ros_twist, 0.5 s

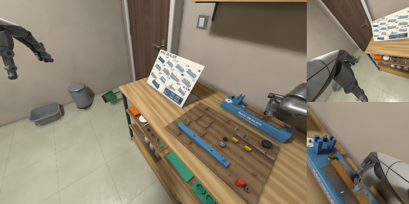R 661 -617 78, 2 -1 -100, 86 -51 2, 4, tips 17 35 123, 19 65 123, 7 47 74, -11 45 66. L 472 398 414, 0 0 -100, -100 0 0, 104, tips 9 10 133, 25 -112 135, 6 -113 135, -11 -113 131. Base. Camera 137 4 568, 76 5 -65, 6 -100 0

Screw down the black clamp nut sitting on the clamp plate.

right_twist: {linear: {x: 0.000, y: 0.001, z: 0.001}, angular: {x: -0.02, y: 0.00, z: -2.11}}
right_gripper: {position: 0.000}
right_thumb: {thumb_x: 0.000, thumb_y: 0.000, thumb_z: 0.000}
right_index: {index_x: 0.000, index_y: 0.000, index_z: 0.000}
right_middle: {middle_x: 0.000, middle_y: 0.000, middle_z: 0.000}
right_ring: {ring_x: 0.000, ring_y: 0.000, ring_z: 0.000}
left_twist: {linear: {x: 0.001, y: 0.001, z: -0.001}, angular: {x: 0.00, y: 0.00, z: 0.00}}
left_gripper: {position: 0.104}
left_thumb: {thumb_x: 0.000, thumb_y: 0.000, thumb_z: 0.000}
left_index: {index_x: 0.000, index_y: 0.000, index_z: 0.000}
left_middle: {middle_x: 0.000, middle_y: 0.000, middle_z: 0.000}
left_ring: {ring_x: 0.000, ring_y: 0.000, ring_z: 0.000}
cmd_vel: {linear: {x: 0.000, y: 0.000}, angular: {z: 0.000}}
